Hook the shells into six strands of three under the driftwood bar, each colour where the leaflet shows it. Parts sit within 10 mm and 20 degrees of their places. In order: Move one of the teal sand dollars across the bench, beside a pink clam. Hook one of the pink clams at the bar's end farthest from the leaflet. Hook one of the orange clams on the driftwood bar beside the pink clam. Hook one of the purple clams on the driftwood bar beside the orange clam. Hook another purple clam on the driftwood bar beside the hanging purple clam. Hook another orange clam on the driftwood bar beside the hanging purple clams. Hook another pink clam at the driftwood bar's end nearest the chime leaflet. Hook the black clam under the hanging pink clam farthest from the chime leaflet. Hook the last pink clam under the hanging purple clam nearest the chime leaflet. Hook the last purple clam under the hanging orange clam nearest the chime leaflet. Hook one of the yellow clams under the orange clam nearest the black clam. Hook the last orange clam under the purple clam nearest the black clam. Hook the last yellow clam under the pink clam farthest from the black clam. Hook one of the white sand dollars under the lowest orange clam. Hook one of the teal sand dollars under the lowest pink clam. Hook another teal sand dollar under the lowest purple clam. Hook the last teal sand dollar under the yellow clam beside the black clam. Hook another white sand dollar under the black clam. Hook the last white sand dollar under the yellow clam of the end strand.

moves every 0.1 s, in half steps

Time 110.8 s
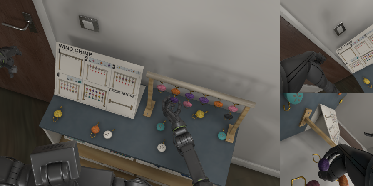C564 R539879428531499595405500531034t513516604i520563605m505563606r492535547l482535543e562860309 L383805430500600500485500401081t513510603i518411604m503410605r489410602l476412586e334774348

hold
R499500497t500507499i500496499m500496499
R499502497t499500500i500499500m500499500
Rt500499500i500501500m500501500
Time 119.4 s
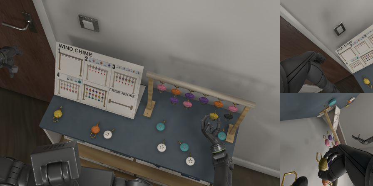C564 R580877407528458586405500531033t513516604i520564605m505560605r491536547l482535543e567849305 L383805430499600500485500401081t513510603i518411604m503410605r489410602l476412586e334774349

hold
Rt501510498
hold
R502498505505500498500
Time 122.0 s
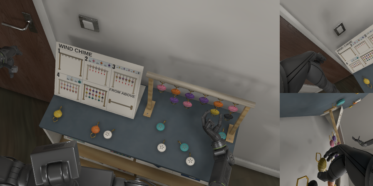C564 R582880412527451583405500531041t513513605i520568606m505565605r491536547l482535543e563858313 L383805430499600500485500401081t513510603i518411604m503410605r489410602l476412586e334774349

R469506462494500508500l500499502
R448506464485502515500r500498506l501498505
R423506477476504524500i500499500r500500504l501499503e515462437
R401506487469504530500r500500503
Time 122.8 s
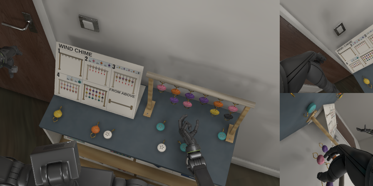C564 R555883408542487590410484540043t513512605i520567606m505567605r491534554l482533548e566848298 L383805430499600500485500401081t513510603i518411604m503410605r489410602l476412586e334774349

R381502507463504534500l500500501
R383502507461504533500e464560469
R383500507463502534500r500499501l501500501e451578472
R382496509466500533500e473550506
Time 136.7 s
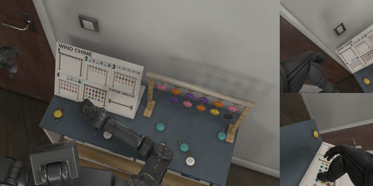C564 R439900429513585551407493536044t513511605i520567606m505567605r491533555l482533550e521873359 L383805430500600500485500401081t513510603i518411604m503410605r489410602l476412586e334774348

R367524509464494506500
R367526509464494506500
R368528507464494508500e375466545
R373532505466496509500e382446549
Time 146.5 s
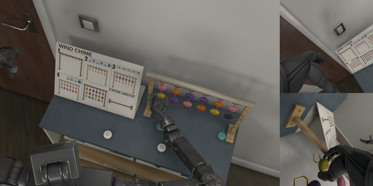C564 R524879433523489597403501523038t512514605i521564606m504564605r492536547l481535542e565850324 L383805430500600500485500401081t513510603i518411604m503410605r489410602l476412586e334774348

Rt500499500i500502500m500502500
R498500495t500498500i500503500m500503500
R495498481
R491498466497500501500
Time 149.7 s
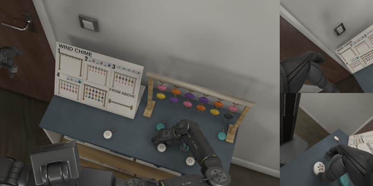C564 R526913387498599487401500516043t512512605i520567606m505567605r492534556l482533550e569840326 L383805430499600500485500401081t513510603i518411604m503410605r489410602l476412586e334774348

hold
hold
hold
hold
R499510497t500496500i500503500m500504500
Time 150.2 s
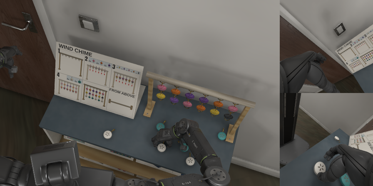C564 R526913387498599486401500516043t512512605i520567606m505567605r492534556l482533550e568840327 L383805430500600500485500401081t513510603i518411604m503410605r489410602l476412586e334774348

R499522497
R498534499
R498538499502502501500
R499530497
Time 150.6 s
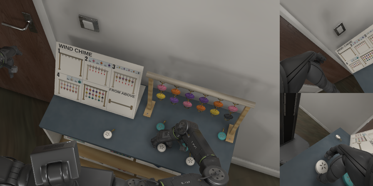C564 R526917387498599486401500516050t512508605i520570606m505571605r492534556l482533550e567843328 L383805430500600500485500401081t513510603i518411604m503410605r489410602l476412586e334774348

R499516497
hold
hold
hold
R500504500500498500500t500506500i500495500m500494500
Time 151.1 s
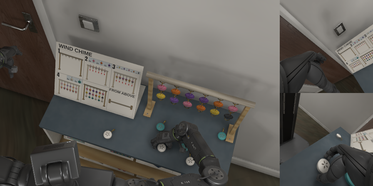C564 R526920387498599487401500516050t512508605i520570606m505571605r492534556l482533550e567844328 L383805430500600500485500401081t513510603i518411604m503410605r489410602l476412586e334774348

R500506500t500512500i500490500m500489500
Rt500512500i500489500m500488500
R499502497i500495500
Rt501503499i500499499m500499499r500500499
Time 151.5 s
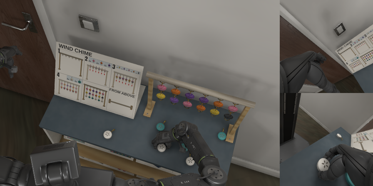C564 R526920388498599487401500515035t512515605i520562606m505562606r492534556l482533550e567844329 L383805430500600500485500401081t513510603i518411604m503410605r489410602l476412586e334774348

Rt501510498i500497499m500497498r500500497l500500498
R501502498t501515497i499494499m500495498
R501498498t501514497i499494499
R501486498t501515497i499491498m500492498r500500498l500500498
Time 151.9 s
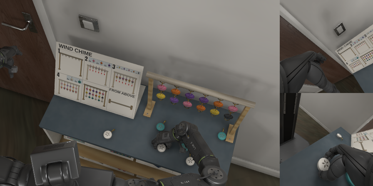C564 R526920387498599486401500515033t512517604i520562605m506563605r492534553l482533548e567844329 L383805430500600500485500401081t513510603i518411604m503410605r489410602l476412586e334774348

R501474498r500500498
R506466501510498498500r500500498l501500498
R512466503522498494500r500500498l501501498
R525470509534496493500
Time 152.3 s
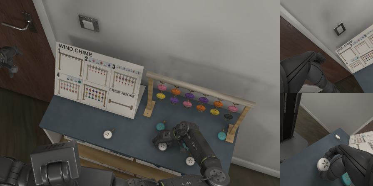C564 R528915388500600493401501515033t512516604i520562605m506562605r492534550l483534545e568841327 L383805430500600500485500401081t513510603i518411604m503410605r489410602l476412586e334774348

R536472513541496492500i499492499r500500498l500500498
R545476518544496489500
R548480521547496488500
R547482523547496488500r499501499l500501499
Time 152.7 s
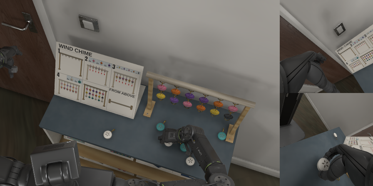C564 R535912392505598519401503513033t512516604i520562606m506562605r492534549l482533544e571836320 L383805430500600500485500401081t513510603i518411604m503410605r489410602l476412586e334774348

R548484525547498488500
R544484528547498488500
R544484530547498488500
R541484531548498486500r500501499l500501499
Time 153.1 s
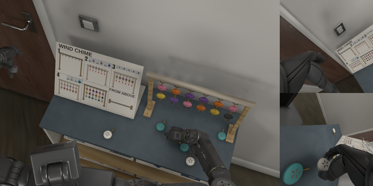C564 R542909398510589544401505512033t512516604i520562606m506562605r491535548l482534543e572833315 L383805430500600500485500401081t513510603i518411604m503410605r489410602l476412586e334774348

R538484532548498486500
R537482534546498485500
R537480536546500485500
R534480537547500483500
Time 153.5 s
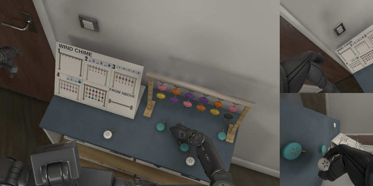C564 R549906405516574566401510514033t512516604i520562606m506562605r491535547l482535543e572832312 L383805430500600500485500401081t513510603i518411604m503410605r489410602l476412586e334774348

R532478536547502483500
R533476534547502483500
R534474532546504481500
R536474527546504481500
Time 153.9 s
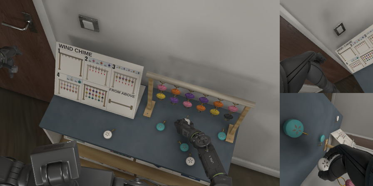C564 R554901412523553582403514518033t512516604i520562606m506562605r491535547l482535542e572834310 L383805430500600500485500401081t513510603i518411604m503410605r489410602l476412586e334774348

R540474518546504481500
R546480505546506481500
R549486493546508481500
R545492487541510481500
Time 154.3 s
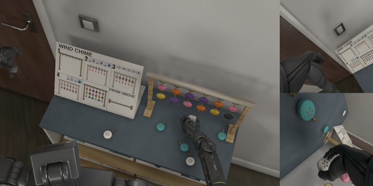C564 R561897414529528591405518525033t512516604i520562606m506562605r491535547l482535542e569843304 L383805430500600500485500401081t513510603i518411604m503410605r489410602l476412586e334774348

R538496484536510483500
R524498486524506486500
hold
R502500496506502496500
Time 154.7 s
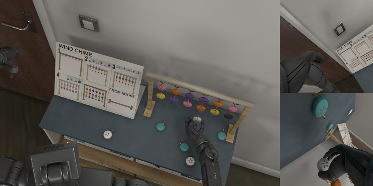C564 R566897412534514593407521530033t512516604i520562606m506562605r491535547l482535542e564852298 L383805430500600500485500401081t513510603i518411604m503410605r489410602l476412586e334774349

hold
R498498499
hold
R500496504502500501500
R505496518503500503500
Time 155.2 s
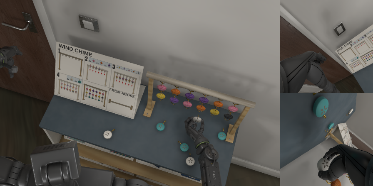C564 R566897412534513593407521531033t512516604i520562606m506562605r491535547l482535542e564853297 L383805430499600500485500401081t513510603i518411604m503410605r489410602l476412586e334774349

R508496526
R510498526
R507500523
R506502516
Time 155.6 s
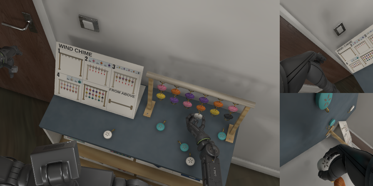C564 R567896416534513593407519531033t512516604i520562606m506562605r491535547l482535542e564855301 L383805430499600500485500401081t513510603i518411604m503410605r489410602l476412586e334774349

R501504512
R501508507
R500510504
R502512501
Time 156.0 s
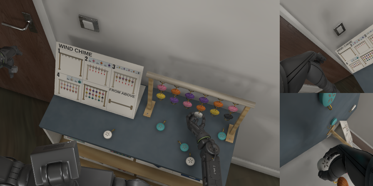C564 R568898418534513593407519531033t512516604i520562606m506562605r491535547l482535542e563856304 L383805430499600500485500401081t513510603i518411604m503410605r489410602l476412586e334774348

R500510500
hold
R499502497
hold
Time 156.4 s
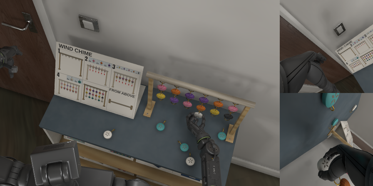C564 R568899418534513593407519531033t512516604i520562606m506562605r491535547l482535542e563857304 L383805430499600500485500401081t513510603i518411604m503410605r489410602l476412586e334774349

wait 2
Rt501508499i500496499m500496499
R499500497502500501500t501500500i500499500m500499500
Rt500499500i500501500m500501500
Rt500499500i500502500m500502500
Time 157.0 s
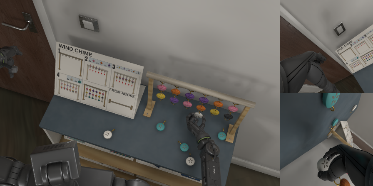C564 R568900418534513593407519531036t513514605i520562606m506563605r491535547l482535542e563857304 L383805430499600500485500401081t513510603i518411604m503410605r489410602l476412586e334774349

Rt500499500i500503500m500503500
R497498497t500498500i500503500m500503500
R493496482t500497500i500503500m500503500
R488494468498500499500r500500502l500499503
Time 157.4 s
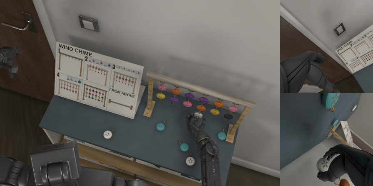C564 R567900418534512593407519531041t513513605i520566606m506566605r491535547l482535542e562857303 L383805430499600500485500401081t513510603i518411604m503410605r489410602l476412586e334774349

R486498463488498501500r500499503
R486504468479494504500r500497504l501498505
R488514473468492508500r500499505l500500503
R486522476459490508500
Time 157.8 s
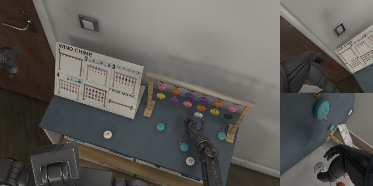C564 R565901412531522592406520527043t513511605i520567606m506567605r492533552l482534547e566850301 L383804430500600500485500401081t513510603i518411604m503410605r489410602l476412586e334774349

R487526475454488510500r500501503l500500501
R486526472452488509500r500500502l500500501
R486524468452488509500
R485520465452488509500r500500501l500500501
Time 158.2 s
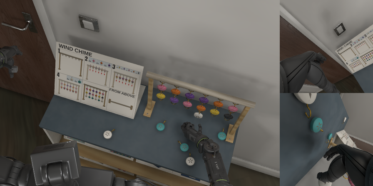C564 R562906409523547585403521515043t513511605i520567606m506567605r492534555l482534548e571838307 L383805430499600500485500401081t513510603i518411604m503410605r489410602l476412586e334774349

R484516462450488509500
R485512460450490509500
R483508460450490509500
R483506460449490511500
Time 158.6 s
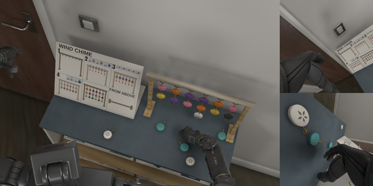C564 R560909403517566573402519505043t513511605i520567606m506567605r492534555l482534549e572833310 L383805430499600500485500401081t513510603i518411604m503410605r489410602l476412586e334774348

R482502461449488511500
R482500461452488509500
R480498461452488509500
R479498462452488509500
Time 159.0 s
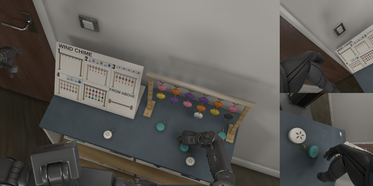C564 R556910395507586550401513493043t513511605i520567606m506567605r492534555l482534549e572833312 L383805430499600500485500401081t513510603i518411604m503410605r489410602l476412586e334774348

R479500462451488511500
R481504468452488509500
R486508476457490509500
R489510486462490507500
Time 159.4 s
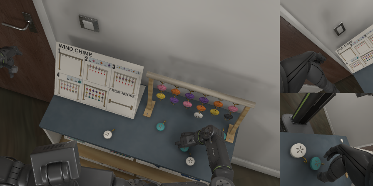C564 R553911389500597525401505484043t513511605i520567606m506567605r492534555l482534549e571837317 L383805430499600500485500401081t513510603i518411604m503410605r489410602l476412586e334774348

R492508492473494506500
hold
hold
hold
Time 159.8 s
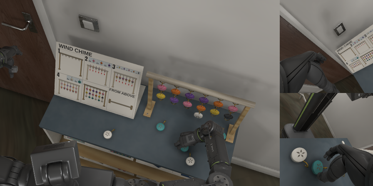C564 R553913387497599514402500481043t513511605i520567606m506567605r492534555l482534549e570840321 L383805430499600500485500401081t513510603i518411604m503410605r489410602l476412586e334774348

hold
hold
R500512500t500497500i500504500m499503500
R500524500500498500500
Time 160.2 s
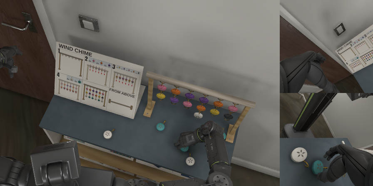C564 R553914387497599514402500481046t513510605i520569606m505569605r492534555l482534549e570840322 L383805430500600500485500401081t513510603i518411604m503410605r489410602l476412586e334774348

R500536500m500503500
R500538500
R498528499
hold
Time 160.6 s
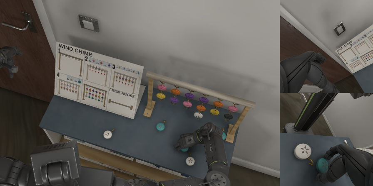C564 R553919388497599513402500481050t513509605i520571606m506571605r492534555l482534549e568843324 L383805430499600500485500401081t513510603i518411604m503410605r489410602l476412586e334774348

hold
hold
hold
R499504497t500506500i500495500m500494500l501499501
R499508497t500511500i500489500m500489500
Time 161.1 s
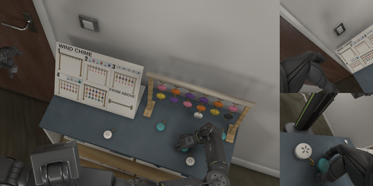C564 R553920388497599514402500481048t513509605i520570606m506570605r492534555l482534549e568843324 L383805430500600500485500401081t513510603i518411604m503410605r489410602l476412586e334774348

Rt500512500i500488500m500488500
Rt500505500i500494500m500495500
Rt500504499i499498499m500499499r500500499
Rt501511497i499497498m500497498r500500497l500500498
Rt501515497i499494499m499494498
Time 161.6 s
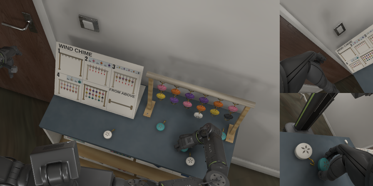C564 R552920388497599514402500480035t513516605i520563605m506563605r492534555l482533550e568844324 L383805430500600500485500401081t513510603i518411604m503410605r489410602l476412586e334774348

R501498498
R499488497t501514497i499491499m500491498r500500498l501500498
R500476500503500499500r500500498
R500470504510506502500t500512498i499493499m500492499r500500498l501500498
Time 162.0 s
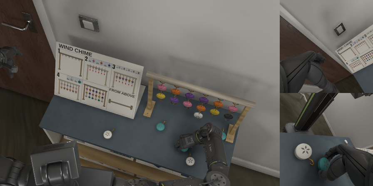C564 R553919388497599514402500481033t513517604i520563605m505563605r492534552l483533547e568843323 L383805430499600500485500401081t513510603i518411604m503410605r489410602l476412586e334774348

R500472509518514504500t500510498i499494499m500494499r500500498l500500498
R501478518528522506500r500500498
R499484526534526506500r500500498l500500498
R501486533538530508500t500511498m500494498r500501498
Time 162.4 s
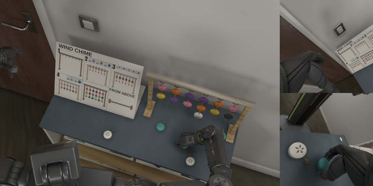C564 R553915391497596527400499490033t513516604i520562605m505562606r492534549l482533545e570840319 L383805430500600500485500401081t513510603i518411604m503410605r489410602l476412586e334774348

R502488536541530507500t500513498m500493498l500501499
R499486537541532507500t500515497i499493499l500501499
R497484536541532507500m500492498r500501499
R495480535541532507500t501515497l500501499
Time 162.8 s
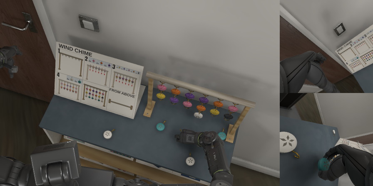C564 R553913398499588548400495507033t512517604i520562605m505562605r492535548l482534543e571838314 L383805430499600500485500401081t513510603i518411604m503410605r489410602l476412586e334774348

R494478533541530507500
R493476532541530507500r499501499
R492474529541530507500
R491470525541532507500
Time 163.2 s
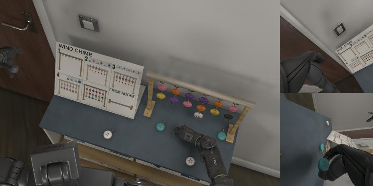C564 R551909404505575566403487522033t512517605i520562605m505562605r491536547l482535543e571838310 L383805430500600500485500401081t513510603i518411604m503410605r489410602l476412586e334774348

R490468522541532507500
R489466519541532507500
R490466517541532507500
R493464516541532507500
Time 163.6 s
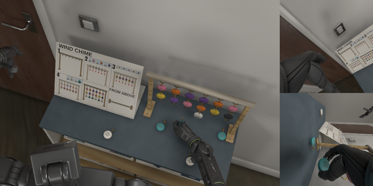C564 R550903408515559579409476535033t512517605i520562605m505562605r491536547l482535543e569844303 L383805430500600500485500401081t513510603i518411604m503410605r489410602l476412586e334774348

R495462515541532507500
R498464514541532507500
R499468517541532507500
R500478515537530505500
